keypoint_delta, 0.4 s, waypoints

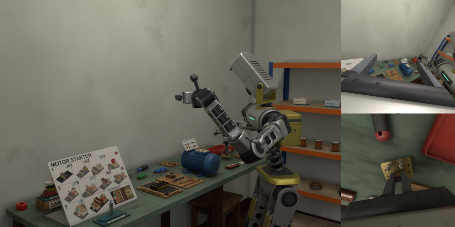R 408 668 2616, 0 100 0, 18 0 98, 16. L 86 159 1612, -23 7 97, 97 -3 23, 110. Base. Camera 717, 0 14 99, 100 0 0

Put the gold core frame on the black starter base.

R367428488503501515497501485 L500500500 B500500500
